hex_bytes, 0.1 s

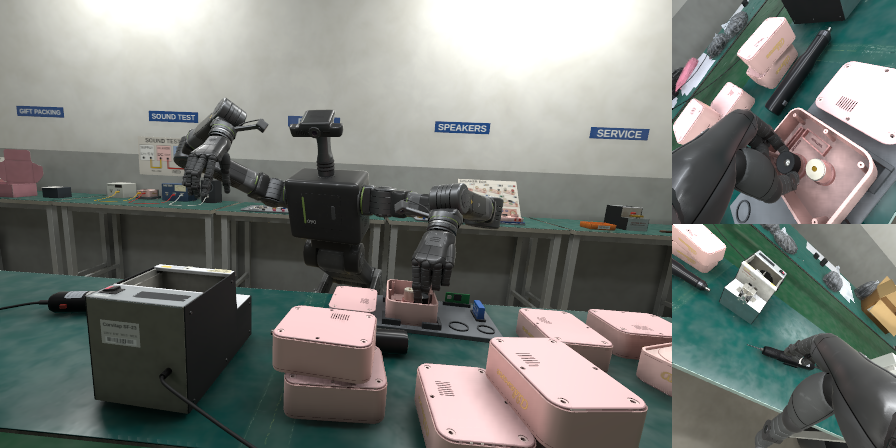R -296 69 794, 0 100 0, -16 0 -99, 96, tips 15 -12 123, 21 106 124, 4 106 125, -13 107 122, -28 104 102. L 186 251 616, -1 100 0, 49 1 87, 13, tips 15 -27 124, 15 -66 126, 7 -45 63, -10 -43 56, -22 -42 51. Base. Camera 303, 1 17 98, 100 -5 0

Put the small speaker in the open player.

800800800800800800000800800800800800800800800800800800800800800800800800800800800800FFF7F485A8137F37A6819800800800800800800800800800800800800
